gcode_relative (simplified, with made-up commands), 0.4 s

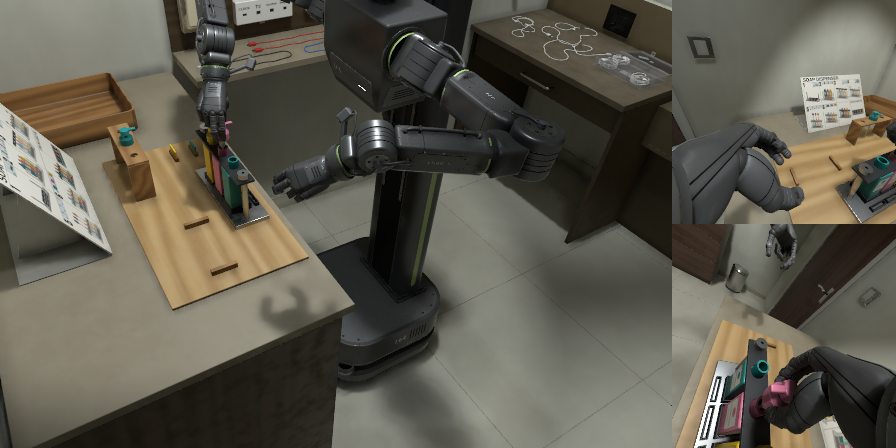R 461 -19 998, 0 0 -100, 53 85 0, 25, tips 13 19 104, 21 57 105, 5 57 105, -8 36 47, -18 35 43. L 441 296 1060, 0 -65 -76, -100 -1 0, 36, tips 12 -15 104, 20 -63 106, 5 -63 106, -9 -34 56, -18 -33 50. Base. Camera 818 1045 1698, -41 -63 -66, -86 51 4

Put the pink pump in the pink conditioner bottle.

T1 G91 G1 X-0.7 Y-0.1 Z-1.8 A0.0 B0.0 C0.0 S10.2
